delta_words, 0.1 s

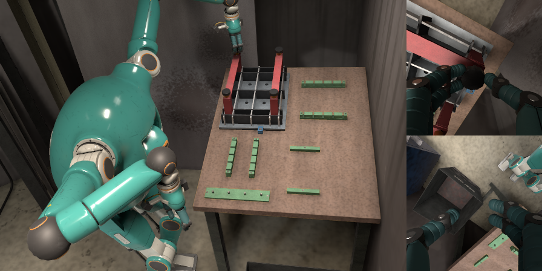R -211 1008 722, 0 100 0, -53 0 85, 39, tips 0 -29 146, 12 27 147, -12 27 147. L -20 1091 1634, 0 100 0, -23 0 97, 24, tips 0 21 145, 12 -19 146, -12 -21 146. Base. Camera 1267, -10 69 71, 99 14 0

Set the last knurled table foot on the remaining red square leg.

R right 0 open 1t500500500i500500500m500500500 L right 1 down 1 cw 28 close 16t500478491i500519493m500519493 B500500500
